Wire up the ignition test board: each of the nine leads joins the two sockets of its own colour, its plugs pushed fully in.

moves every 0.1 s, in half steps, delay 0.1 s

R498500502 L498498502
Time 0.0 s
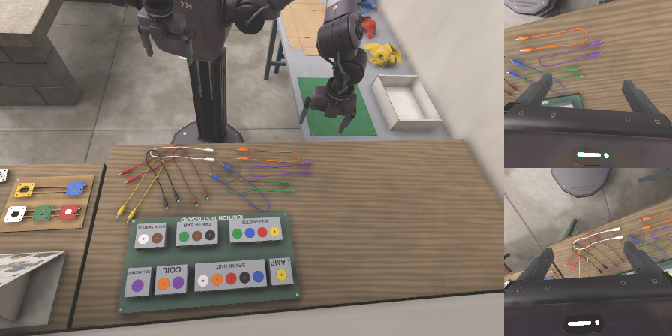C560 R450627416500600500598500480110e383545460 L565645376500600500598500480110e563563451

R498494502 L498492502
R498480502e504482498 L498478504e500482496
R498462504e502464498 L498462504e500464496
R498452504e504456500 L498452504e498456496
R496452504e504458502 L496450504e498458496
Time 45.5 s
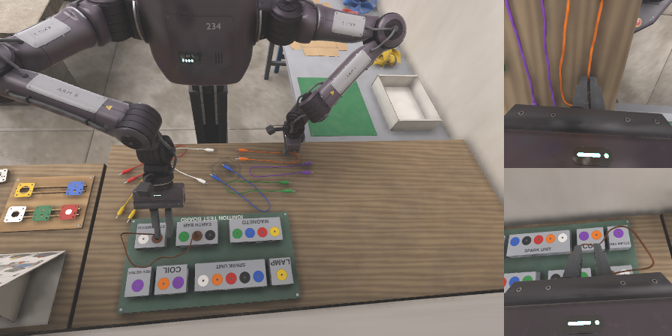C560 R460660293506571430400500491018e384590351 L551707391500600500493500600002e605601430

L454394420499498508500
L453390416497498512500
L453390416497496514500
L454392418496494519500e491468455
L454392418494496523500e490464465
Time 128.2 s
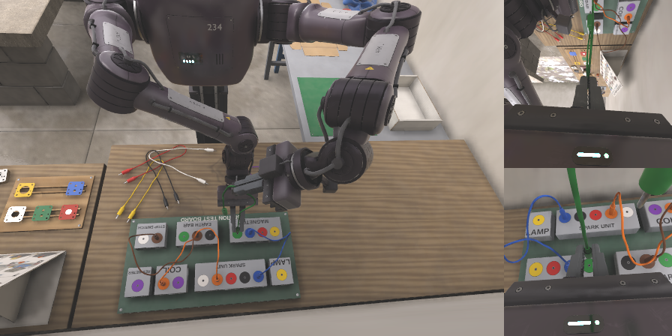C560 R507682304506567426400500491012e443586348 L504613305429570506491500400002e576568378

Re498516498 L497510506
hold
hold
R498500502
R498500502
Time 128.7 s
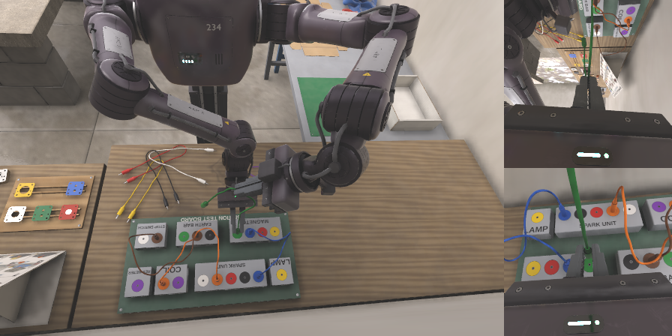C560 R507684304507567426400500491012e443591347 L504615305430571506491500400002e577570378

hold
L494500503
L494500503
hold
L496498502
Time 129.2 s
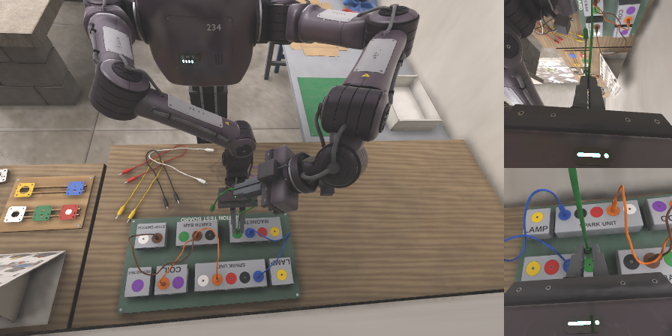C560 R507684304507567426400500491012e443591347 L503615305430571506491500400002e576570378

hold
hold
hold
hold
hold
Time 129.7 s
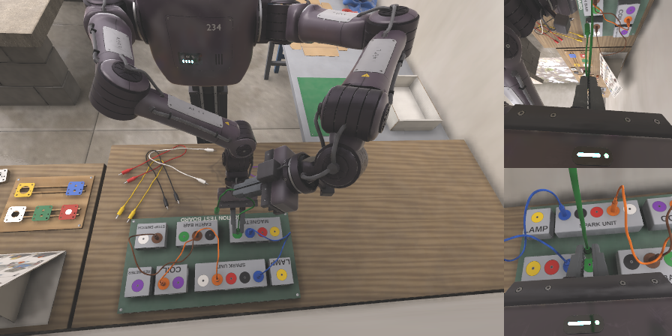C560 R507684304507567426400500491012e443591347 L503615305430571506491500400002e576570377

hold
hold
hold
hold
R497512510e497524494 L496506504
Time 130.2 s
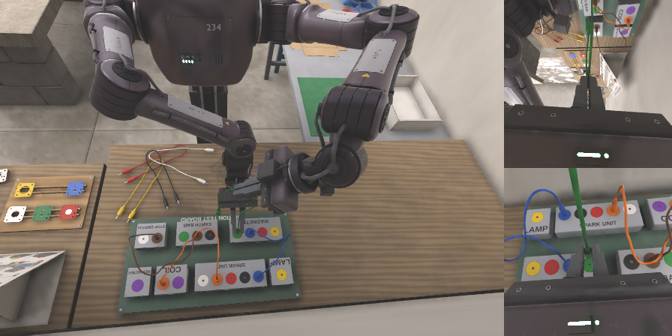C560 R507684304507567426400500491012e443591347 L503615305430571506491500400002e576570377

R498524516e491540495 L497516506
R497526512 L499526506
R496520504 L499532506
R498518502e498520502 L497534508
R498516500e494524499 L497532508
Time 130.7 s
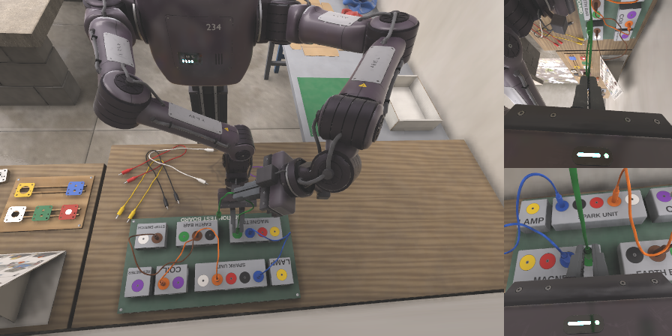C560 R507690306507567426400500491012e443597347 L503621306430571506491500400002e578572378

R498518500e496524500 L497526506
R498520502e498524502 L497518506
R498518502e496520498 L498510504
Re498510500
R498512500
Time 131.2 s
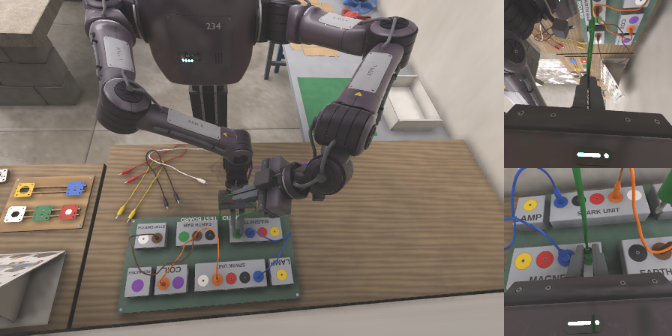C560 R507693306507565425400500491012e441602346 L503627307430571506491500400002e580576378

L498500498
hold
hold
hold
R496518502
R496524502
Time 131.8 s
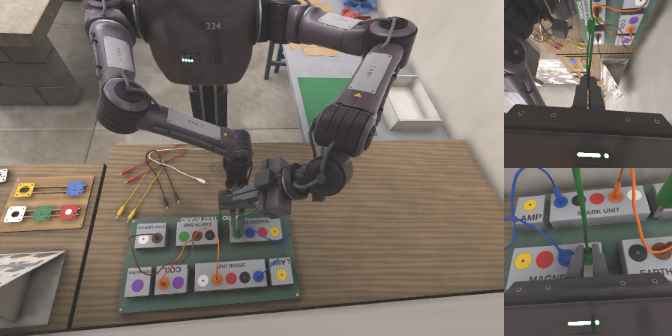C560 R507693306507566425400500491012e441602346 L503627307430571506491500400002e580576377

R498530502
R498530502e498524502
R496532502
R496530502
R496516502e492510501
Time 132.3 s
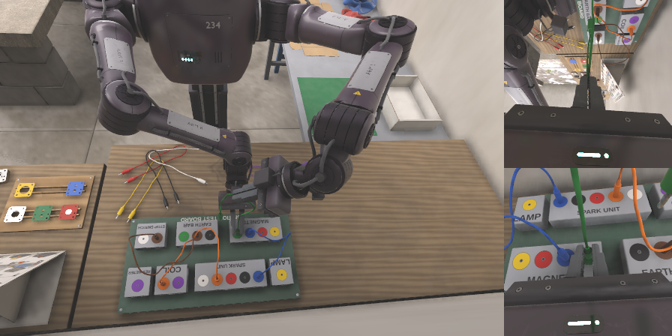C560 R507694306507564423400500491012e441605347 L503627308430571506491499400002e579576377

R496504502e488506499
R496502502e490504499
Re498500502
hold
hold
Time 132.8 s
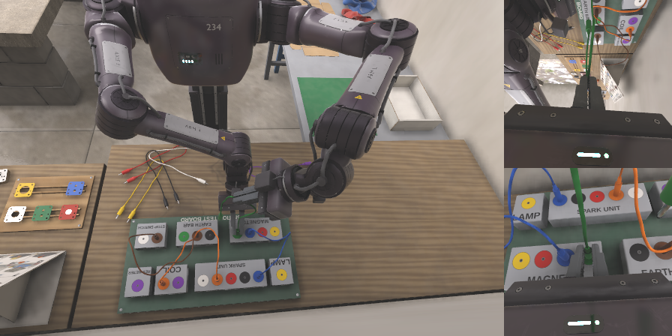C560 R507694306507566425400500491012e439606346 L503627307430571506491500400002e580576377

hold
R496502504502500500510
R496502504502500500509
hold
hold
hold
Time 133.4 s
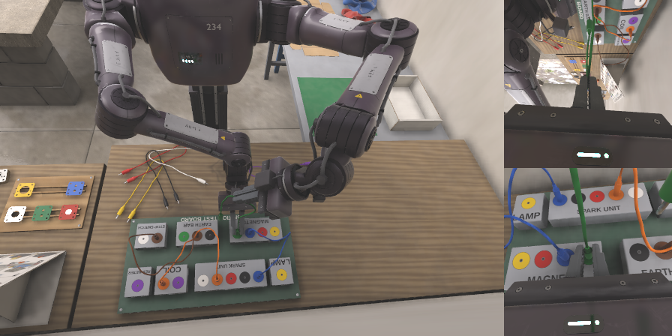C560 R507694306507566425400500491020e439605346 L503627307430571506491500400002e580576378

hold
R498494504
R497478512 L494500505
R494462523 L490502505
R486450523 L486502505
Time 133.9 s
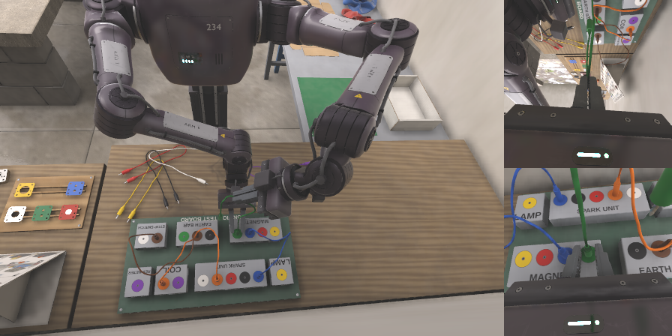C560 R506691308507567426400500491021e439605346 L503627307430571506491500400002e580576378

R472440521 L482504506
R448424527504500502500e463440490 L479506506
R427416537506500501500e462392498 L474508505
R414416543504502500500e461368510 L475508507
R408422545504502502500e460364526 L475508509
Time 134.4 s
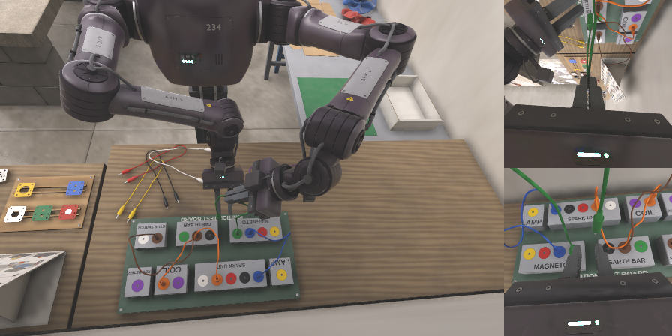C560 R494672315507569428400501490021e431589344 L498629307430571506491500400002e579577376

R420440540504502502500e465384534 L477506506
R441458532504502502500e473414533 L477508506
R468478517e486456519 L480508504
R488494505e495486507 L484506504
L488504501
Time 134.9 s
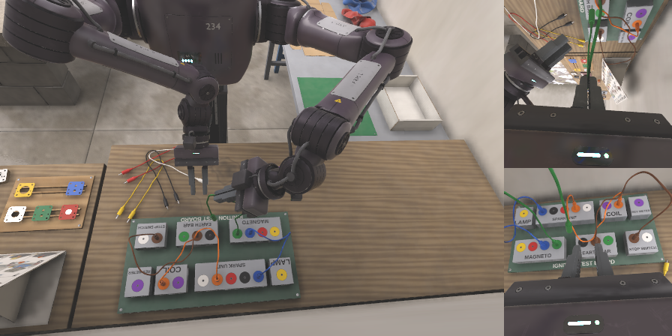C560 R478660323506570429400500491021e423563351 L492631309430571506491500400002e578579375

R498500502 L490502503
L492500505
hold
hold
hold
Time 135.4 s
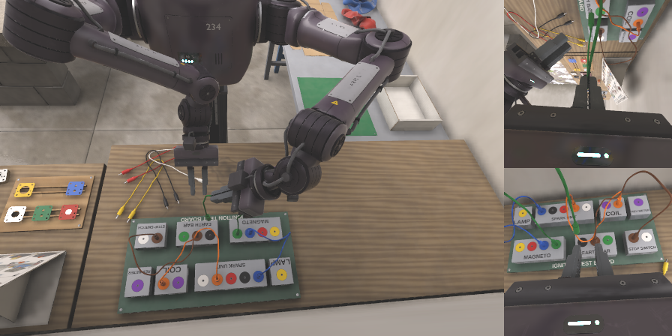C560 R478660323506571430400500491021e423562352 L491632309430571506491500400002e578579374

hold
hold
hold
L500498502
hold
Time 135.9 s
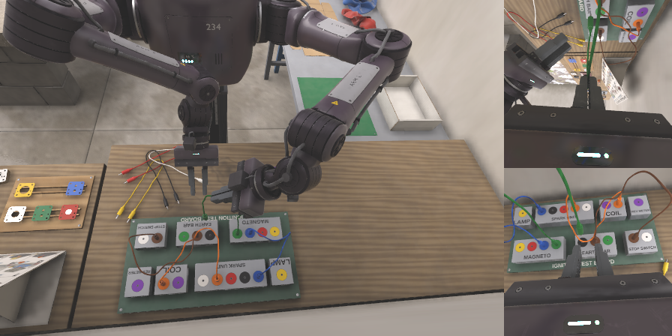C560 R478660323506571430400500491021e423562352 L491632309430571506491500400002e578579374

hold
hold
hold
R506514483498500500515
R515528464
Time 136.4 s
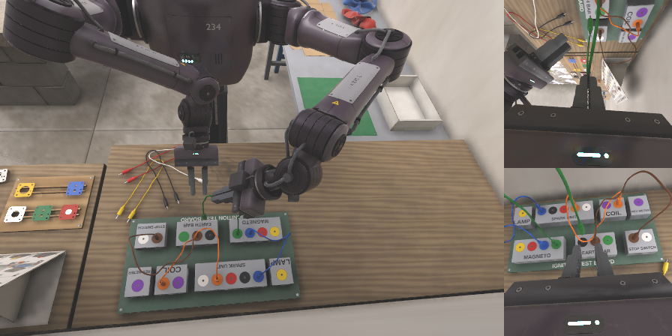C560 R479661322506571429400500491021e423562352 L491632309430571506491500400002e578579374

R517528452
R515522448498500498500
R508512459
R501502474498498500500
R499498488
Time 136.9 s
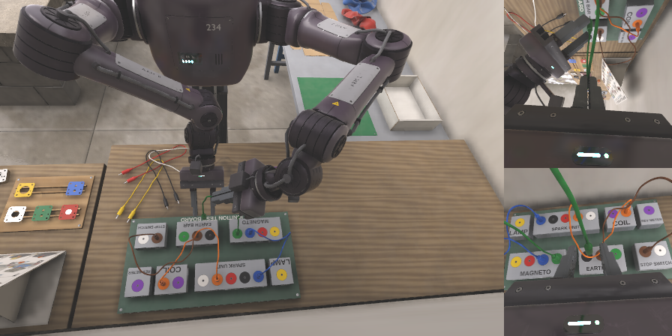C560 R483667310506570428400500492036e424568349 L491632308430571506491500400002e578579374

hold
hold
hold
R498504502500500498464
R498508500
R498506500
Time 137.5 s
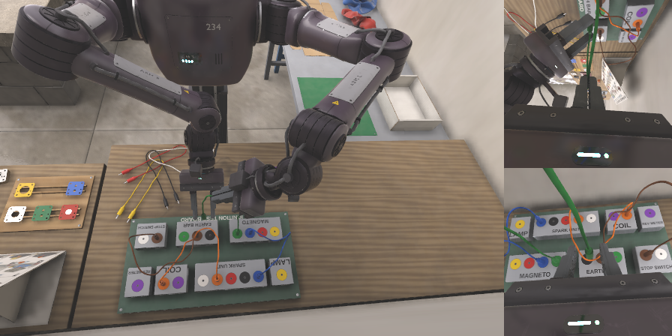C560 R483667308507569428400500491036e424569348 L491632308430571506491500400002e578579374

hold
hold
hold
hold
R484500498 L501518488500498500500
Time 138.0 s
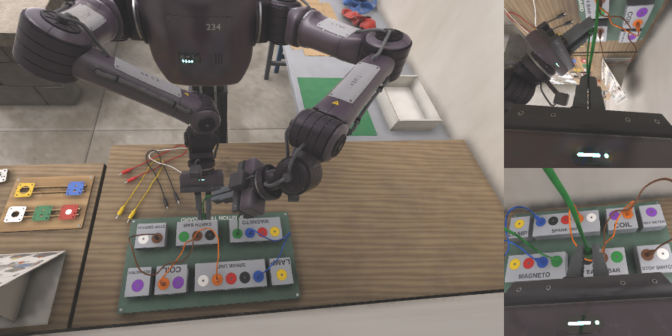C560 R483668308507569428400500491012e424569348 L491632309430571506491500400002e578579374

R469504489e480496500 L503540472500494500500
R460508484498500500500 L502570464500488500500
R456512482496500500500 L502592464500484498500
R456518484e455522492 L505602469500480498500
R458522486496500498500e447536489 L505602473500478500500
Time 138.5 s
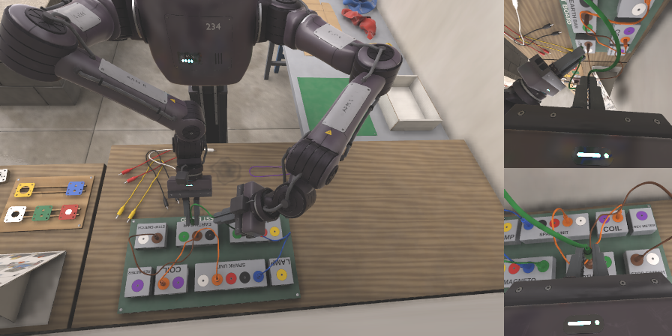C560 R474671304506568427400500491012e418569348 L492649300430571500500500400002e576586371

R463528488e449546489 L504604478498476500500
R469534489496500500500e457550490 L504604478498476500500
R477536492e465546493 L504604480500478500500
R483534496498500498500e473546493 L502602482500482500500
R492528499e481540494 L503584486498488500500
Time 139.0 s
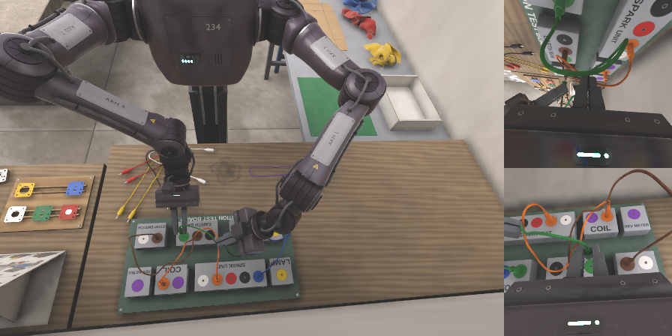C560 R466680300507566425400500491012e405580346 L494679293431571486521501402002e575602370

R496520502e490526497 L501560490498492500500
R498510504e498516496 L502532496
hold
hold
hold
